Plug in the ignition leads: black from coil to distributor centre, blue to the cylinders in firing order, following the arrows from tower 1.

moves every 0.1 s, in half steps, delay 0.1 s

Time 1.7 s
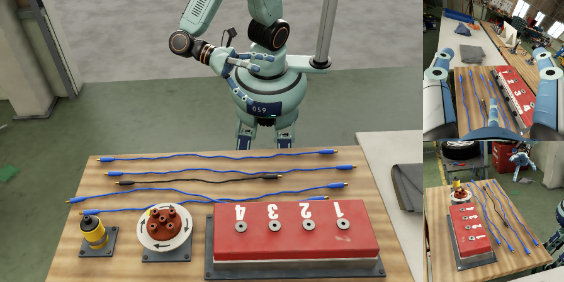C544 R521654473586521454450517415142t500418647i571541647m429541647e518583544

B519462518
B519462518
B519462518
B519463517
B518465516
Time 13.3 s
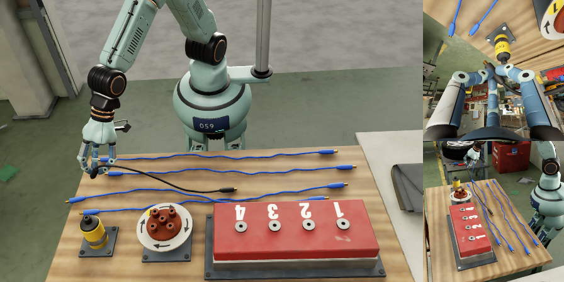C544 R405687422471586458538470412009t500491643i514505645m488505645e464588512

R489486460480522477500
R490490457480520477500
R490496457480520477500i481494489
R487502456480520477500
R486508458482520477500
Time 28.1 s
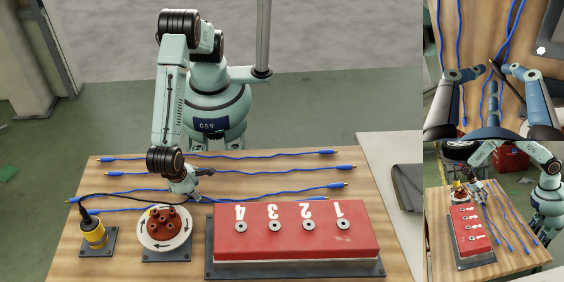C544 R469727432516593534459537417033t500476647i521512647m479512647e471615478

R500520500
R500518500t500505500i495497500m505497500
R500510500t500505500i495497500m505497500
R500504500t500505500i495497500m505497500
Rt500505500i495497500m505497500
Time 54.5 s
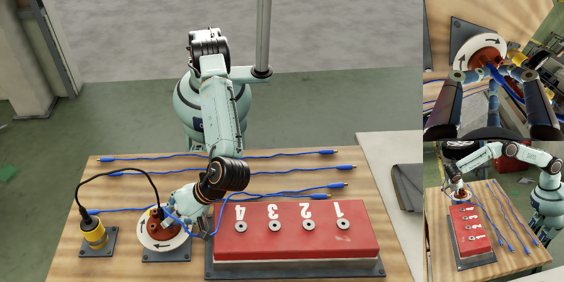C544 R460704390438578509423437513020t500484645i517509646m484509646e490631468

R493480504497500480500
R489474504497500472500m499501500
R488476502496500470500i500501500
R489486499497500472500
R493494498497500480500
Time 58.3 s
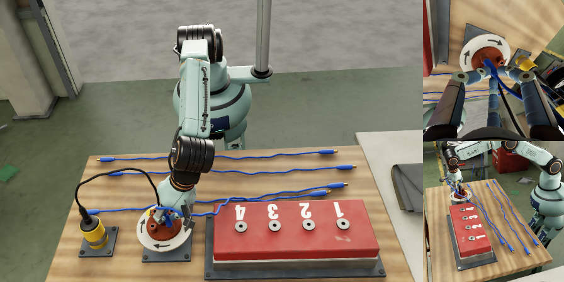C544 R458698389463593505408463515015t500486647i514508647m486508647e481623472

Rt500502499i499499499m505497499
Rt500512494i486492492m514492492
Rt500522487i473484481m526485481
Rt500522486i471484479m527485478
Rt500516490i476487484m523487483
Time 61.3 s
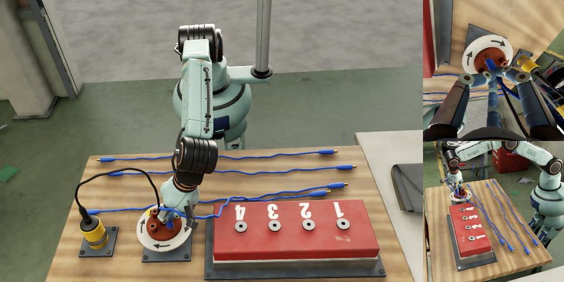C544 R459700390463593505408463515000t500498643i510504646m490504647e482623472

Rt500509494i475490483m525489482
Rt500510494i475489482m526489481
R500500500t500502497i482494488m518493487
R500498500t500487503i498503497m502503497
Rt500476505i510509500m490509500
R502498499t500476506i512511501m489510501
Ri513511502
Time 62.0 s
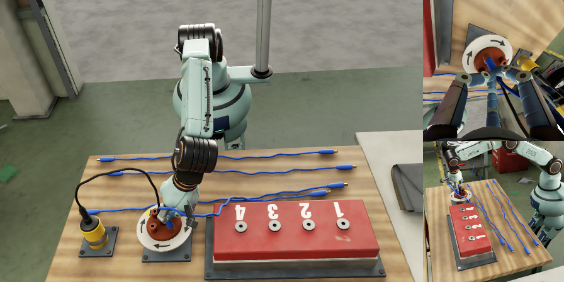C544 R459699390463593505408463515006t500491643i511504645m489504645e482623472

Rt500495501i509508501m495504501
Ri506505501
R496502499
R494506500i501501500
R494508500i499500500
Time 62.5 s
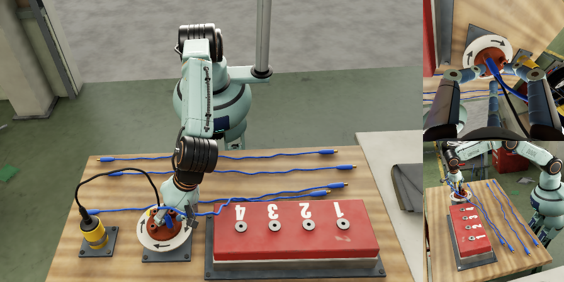C544 R459699390463593505408463515036t500476647i525516647m479512647e482623472

R494506500i498498500
Ri497497500
R498502501i497497500
Rt500506500i496497500m504498500
Ri495497500
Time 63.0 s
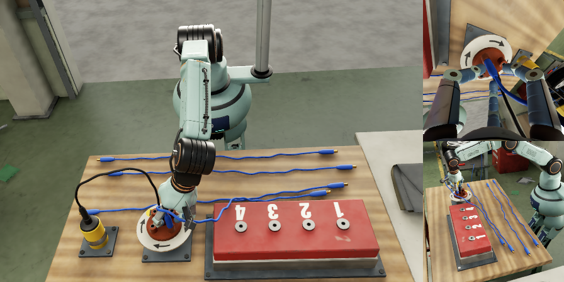C544 R458700390463593505408463515034t500476647i523513647m479512647e482623472

Rt500506500i495497500m504497500
Rt500506500i495497500m504497500
Rt500506500i495497500m504497500
Rt500506500i495497500m505498500
Rt500506500i495497500m505498500
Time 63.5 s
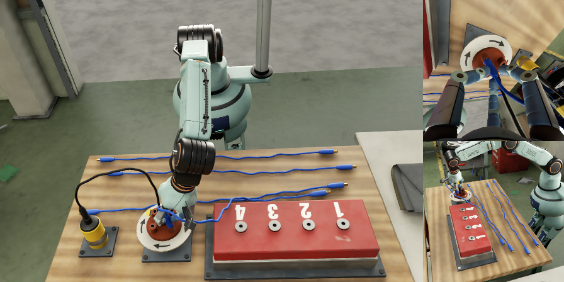C544 R458700390463593505408463515018t500485647i516509647m485508647e482623472

Rt500501500i495497500m505498500
Rt500500499i495497499m500500499
Rt500504499i498498499m503498499
Rt500510496i491495495m510494495
Rt500511495i490494494m511494494
Rt500508497i492496496m509495496
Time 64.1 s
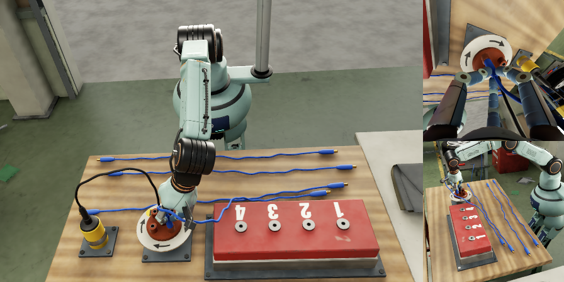C544 R458700390463593505408463515010t500488647i511506647m487507647e482623472

Rt500507497
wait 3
R500504500
R500510500
R500514500
R498516501t500507496i491495495m510494494
R496518501
R496518501t500508496i489494493m512492493
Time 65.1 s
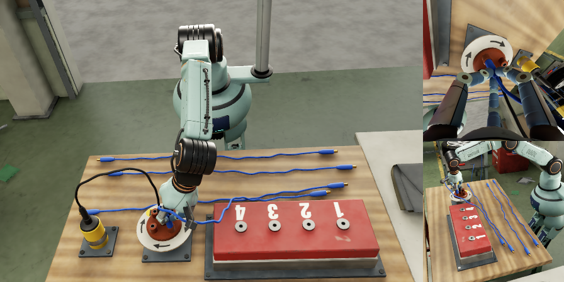C544 R459701390463593505408463515007t500492646i511506647m488508647e482623472

R497516499t500508496i488493493m513491493
R499516496t500509496i487493493m514491492
R501514496i486492492m515490491
R499508496t500510495i485491491m516489490
R496502499i484490491m517488490
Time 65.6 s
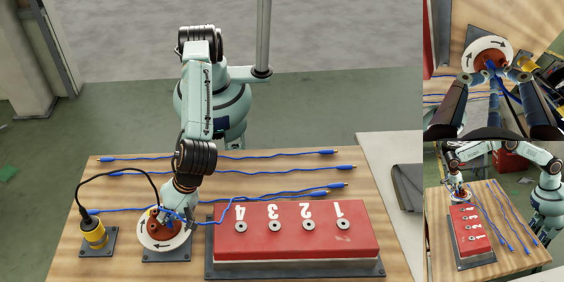C544 R459701390463593505408463515006t500493645i511506646m488508647e482624471

R496498499t500511494i483490490m518488489
R496494499t500510495i485492492m516490491
R498494501t500506497i490496495m511493494
R498496501t500504498i493498497m508496496
Rt500505498i492498496m509496496
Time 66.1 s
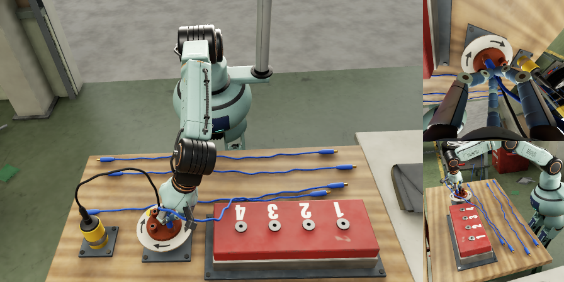C544 R459700390463593506408463515005t500493646i511503646m488506647e482623472

Rt500506497i490498495m510495495
Ri490497495m511495495
Rt500503498i493499497m508497496
Rt500496500i499503499m502500498
Rt500491500i503505500m498503499
Rt500491501i504506501m497503500
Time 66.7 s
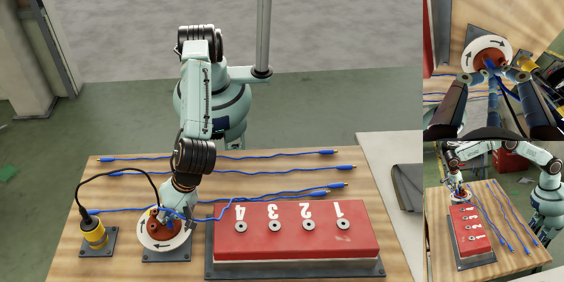C544 R459700390463593505408463515006t500491646i511503646m488506647e482623472

Ri504505501
R502498499t500496500i505505500m496503500
R506484498i505504500m498502500
R510468499
R516446499
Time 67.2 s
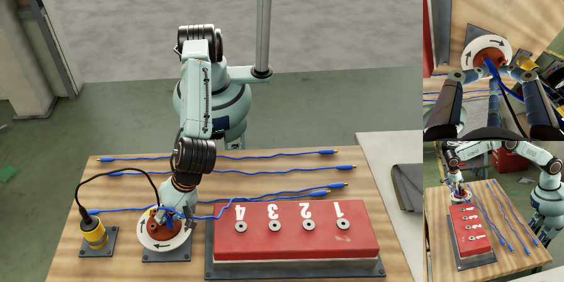C544 R459699390463593505408463515022t500481646i517511646m484509646e482623472

R523428499
R530416509503498501500i501500500
R531414523504494501500t500495500i505502500m495502500
R525430544509482501500
R518454559515472501500m496502500
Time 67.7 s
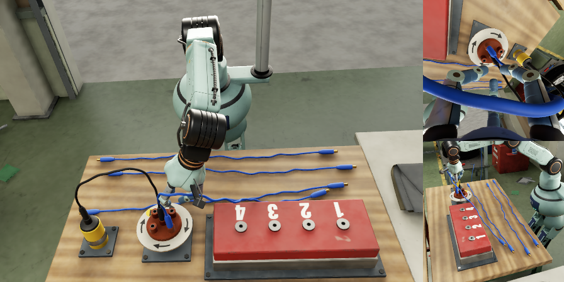C544 R465679392463593506408462512025t500480646i519511646m483510646e485617475

R511470564517466501500i503502500
R507478559517466501500i501501500
R504484558517468501500i499499500
R502488556517468501500i498499500
R498490558517466501500i498499500
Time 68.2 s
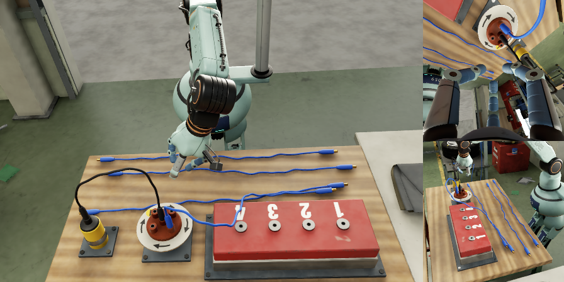C544 R468671408460591507410462479034t500476646i523513647m479512646e486601490

R494492559517466501500
R492492559519468500500
R490494558520468502500
R487498557520468502500
R485500558519468500500
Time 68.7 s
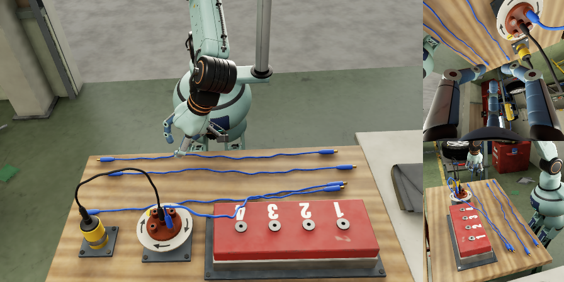C544 R466668424456589508423467445032t500476646i521512646m479512646e486591503

R483500556519468500500
R480502555517468501500
R476506554519468500500
R473508553519468500500
R471510552519468500500
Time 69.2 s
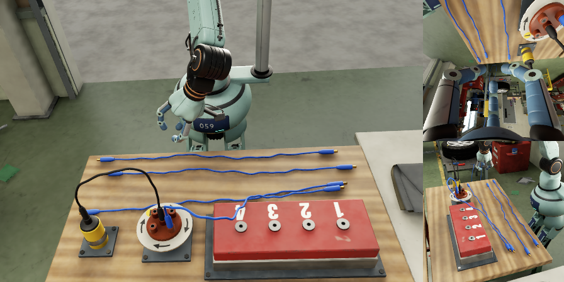C544 R461669440452587509445478420032t500476646i521512646m479512646e484584516

R470512550519468500500
R470514548519468500500
R467516547520468502500
R465518546520468502500
R461520542521468499500
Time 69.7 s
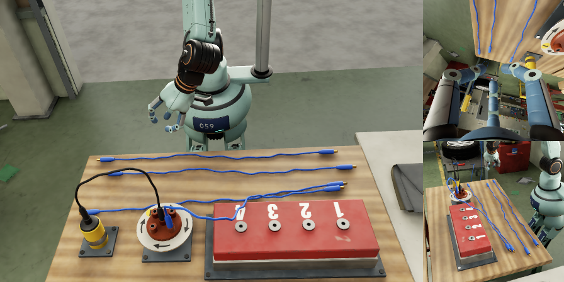C544 R453672453449585509473494404032t500476646i521512646m479512646e483580526

R460522539521470499500
R460522537520470502500
R460524537520468502500
R459526535522468501500
R458526531522470501500
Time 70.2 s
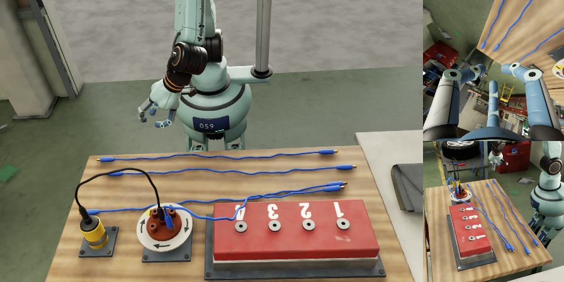C544 R441678464445583509503512401032t500476646i521512646m479512646e481579532

R457528529519470500500
R456532527519468500500
R456532525522468501500
R455532523522468501500
R456532521520470502500
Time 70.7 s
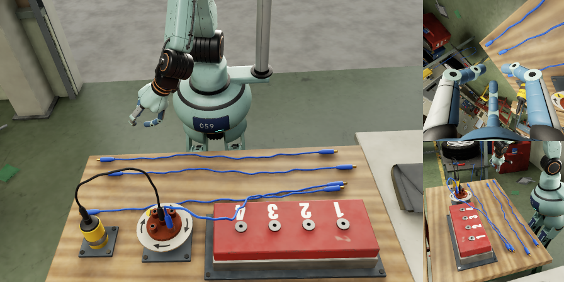C544 R429687472442581508532531410032t500476646i521512646m479512646e480579532

R456534521522470503500
R456536519522470503500
R454538515522470501500
R456540515522468501500
R458540514522468501500
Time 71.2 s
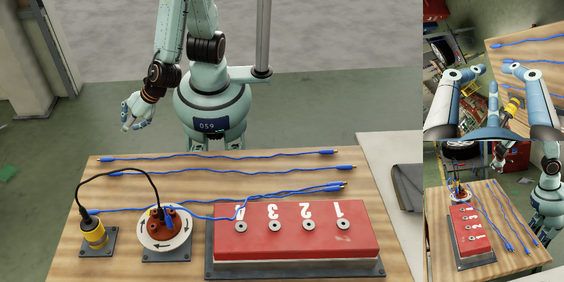C544 R418695477439579507553547429032t500476646i521512646m479512646e476581526

R458540512522470503500
R457542510520470504500
R459542509520470504500
R463544508522470503500
R464548506522470503500
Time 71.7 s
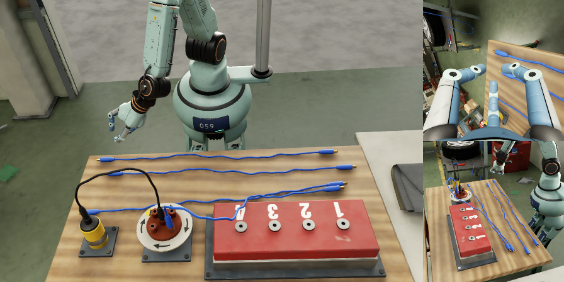C544 R405708481436576505570561462032t500476646i521512646m479512646e469585516

R461552504522470503500
R463554504520472504500
R467560503516478503500
R471562501511484503500
R478550499
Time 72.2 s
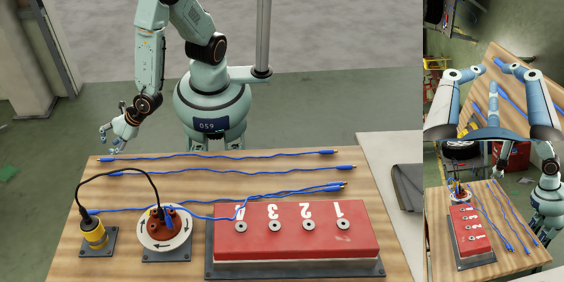C544 R395723482433574502574567493032t500476646i521512646m479512646e457594504

R489534499
R496518501
hold
hold
hold
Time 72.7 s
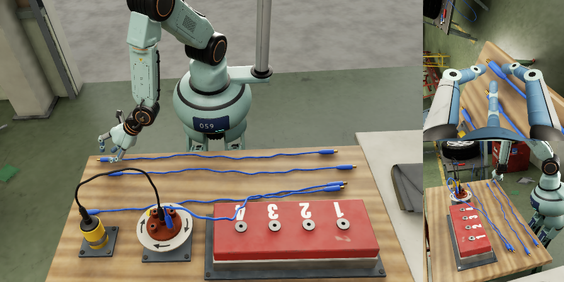C544 R392731482433574502574567497032t500476646i521512646m479512646e452601498

R490512495502498499500t500501500i497499499m502499499
R481522494t500506498i491495497m508495497
R486526496t500502499i497498499m503498499
R497522497t500506498i493496497m508496497
R502520499t500501502i499499502m501500502
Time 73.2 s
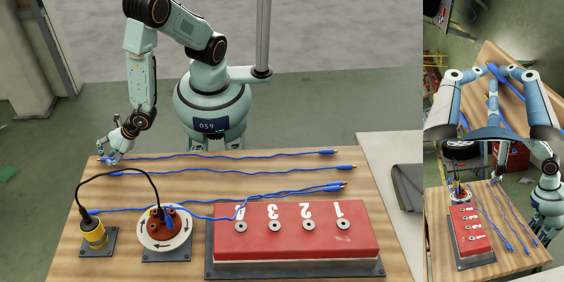C544 R389735481433574502574567498022t500480645i516509645m484509645e449604496

R500516500t500501502
R500514500t500501501i504504502m495503502
R500512500t500505500
R498510501500500500500m496505502
Rt500502499i497503501m502502501
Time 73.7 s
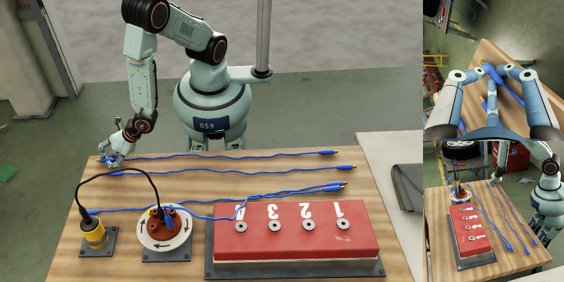C544 R390738481432574502574568498017t500483647i515505644m485505644e447607493

Rt500504497i494500499m505500499
hold
Rt500506498i494501499m506501499
Rt500506498i494501499m507501499
Rt500507497i493500498m508500498
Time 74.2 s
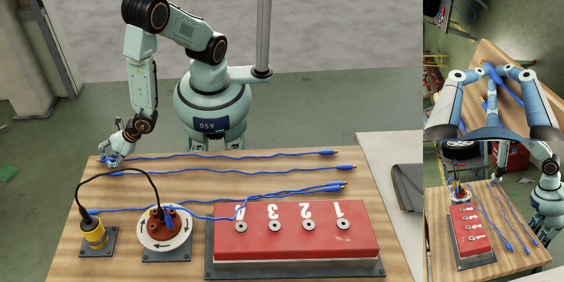C544 R389739481432574502573568498015t500483646i514504644m486504644e447607493

R498498501t500508497i491500497m509500497
R498488501t500508496i490499496m510499496
R500472500i489497495m511497495
R504456499i487495493m513495493
R509440491492504496500t500503499i486495492m514494492
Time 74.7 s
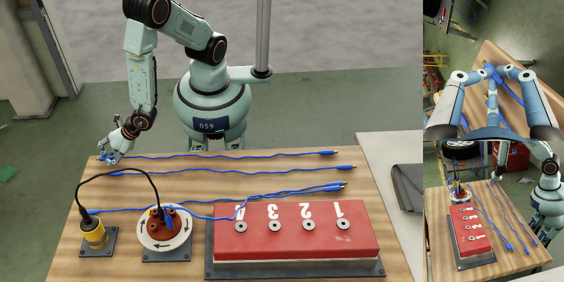C544 R389734481433574502574567498011t500489643i514505645m487506645e449605495

R515430482483508493500i484494492m515494492
R521430474475512489500t500504498i483495491m516494491
R526436470472516486500t500505498i483495491m518494490
R529440467470516485500t500506497i482494490m519494489
R530446465472516484500
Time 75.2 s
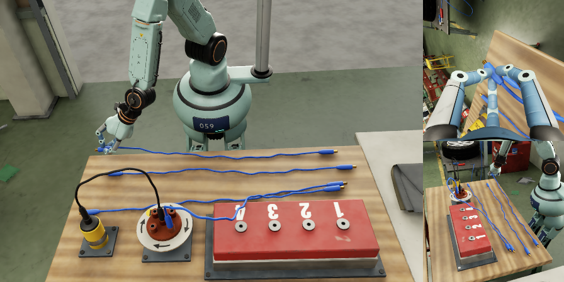C544 R395716475439579493578558478010t500489644i513505645m487505645e459591509

R532448462471516482500t500505498i481495490
R533452460473516482500
R535454459472516480500
R537458458474518479500i481495489m519495489
R538460456474518479500
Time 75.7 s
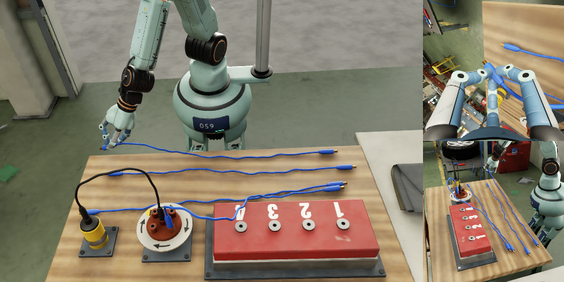C544 R404702463451585480580535452010t500489644i513505645m487505644e469583521

R541464453473518477500t500504498i480496489m520495489
R543466452475518477500
R543468452477518476500
R542470450477518476500
R544472449477518476500i480496489m520495488
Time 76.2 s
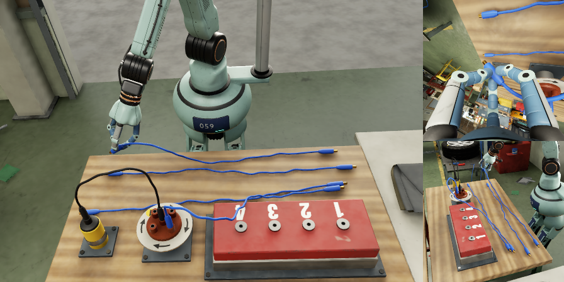C544 R416692449464587467574506434010t500490644i513505645m487506645e474581526

R546476449478516473500t500503499
R548480448478516473500i480497489
R547482446480518473500m520495489
R547486446480518473500
R547488444482518470500
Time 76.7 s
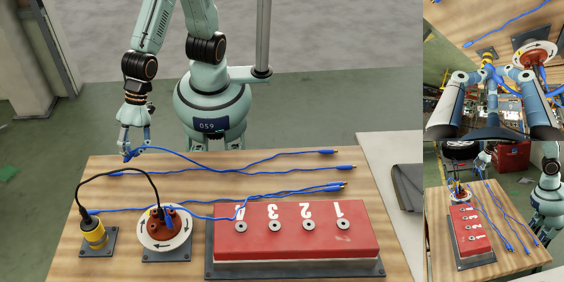C544 R429686435478587456560476424010t500489644i513505645m487506644e475580527

R549492446482518470500
R549496446482516470500t500502499i479498489m520495488
R549498446484516472500
R549504444485516469500
R549508446485516469500m520496489
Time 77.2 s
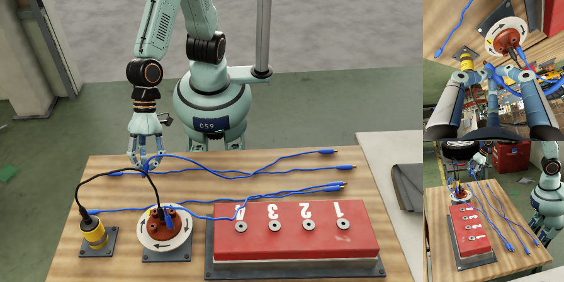C544 R442685420492583445536451421010t500489644i513505645m487506644e474582522

R548514448487516468500t500501500
R548522448487514468500
R541532453489512474500
R534538463494508483500
R518536479497504491500
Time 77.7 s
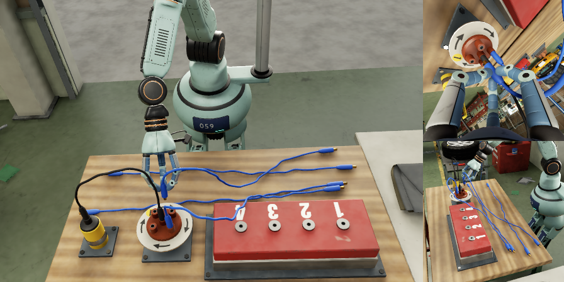C544 R455691406505578437511437423010t500489644i513505645m487506644e473587512

R504528494m520496488
R500514500i478498488
Rm521496488
hold
R501500502
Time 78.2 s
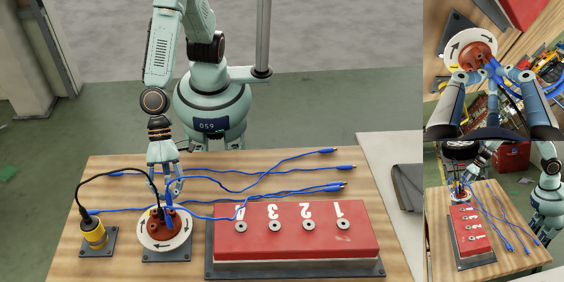C544 R456696404506577436508436424010t500489644i513505645m487506644e472589507

hold
hold
R503510508501500496500
R504518513504500492500
R501518508
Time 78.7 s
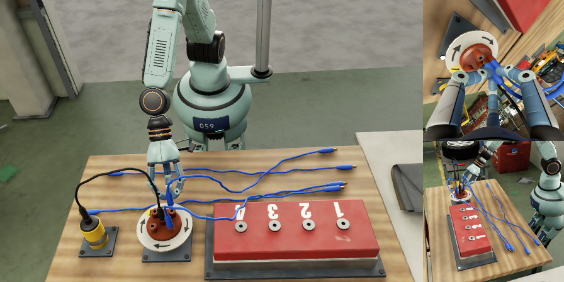C544 R457698406508577437507436423010t500489644i513506645m487506644e472589507

R497514499501500497500
R497514491
R494514487
R496510493
R499506498
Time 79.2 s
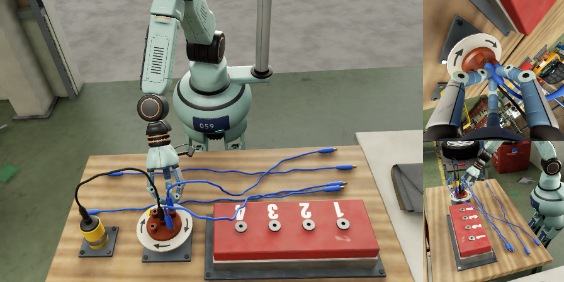C544 R456702405510578438506437422010t500489644i513506645m487506644e470592503

R500506500m521496488
R501508502
R503508501m521496488
R503508503
R501508502
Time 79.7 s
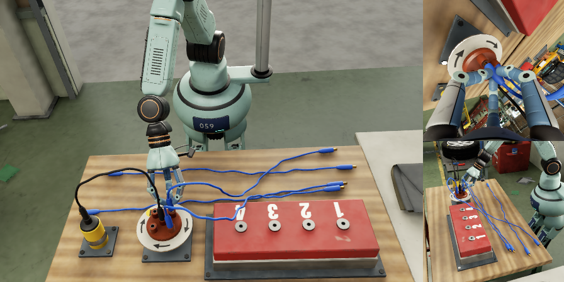C544 R456703405509578438506437423010t500490644i513506645m487507644e470592503

R499508498
hold
hold
hold
Ri489497495m511497495
